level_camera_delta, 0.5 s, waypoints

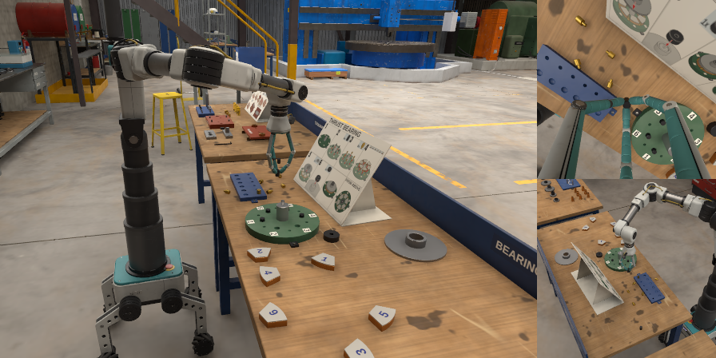R 40 500 1349, 0 100 0, 39 0 -92, 10, tips 0 -11 199, 10 6 200, -10 5 199. Base. Camera 1434, 1 37 93, 100 -1 0

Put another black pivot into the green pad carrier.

R539501333499537500490t500514495i479488490m521489490 B500500500
